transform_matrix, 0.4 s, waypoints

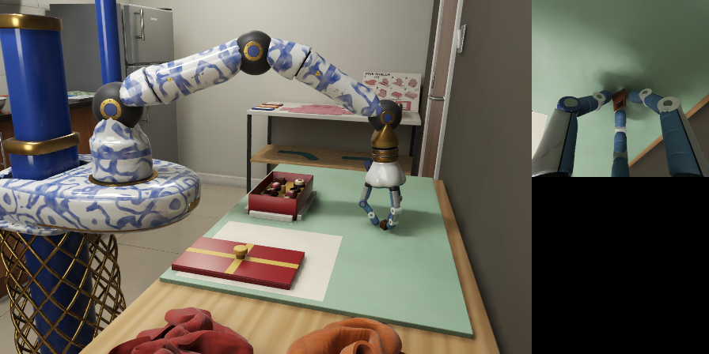R 680 148 31, 10 0 -99, 99 -2 10, 29, tips 0 -23 147, 19 11 146, -19 11 146. Base. Camera 673 -863 424, -27 92 -29, 96 29 2
matrix: 0.018 0.994 0.105 0.680 1.000 -0.018 -0.005 0.148 -0.003 0.105 -0.995 0.031; gripper: 0.029; thumb: 0.000 -0.023 0.147; index: 0.019 0.011 0.146; middle: -0.019 0.011 0.146
base: 0.000 0.000 0.000

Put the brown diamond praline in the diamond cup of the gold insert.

matrix: 0.012 1.000 0.001 0.681 1.000 -0.012 -0.003 0.148 -0.003 0.001 -1.000 0.030; thumb: 0.000 -0.022 0.147; index: 0.020 0.011 0.146
